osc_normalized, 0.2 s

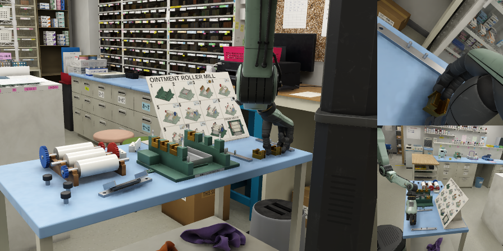R 135 -544 20, -1 0 -100, -56 -83 1, 41, tips 19 26 149, 30 86 150, 8 86 150, -14 49 80. Base. Camera -135 867 420, 39 -89 -22, -92 -40 2

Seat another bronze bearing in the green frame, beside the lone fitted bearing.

[0.000, 0.000, 0.000, 0.000, 0.000, 0.000, 0.45, 0.001, 0.037, 0.000, 0.000, -0.031, 0.000, 0.000, -0.035, 0.000, 0.000, 0.000, 0.000, 0.000, 0.000, 0.000]
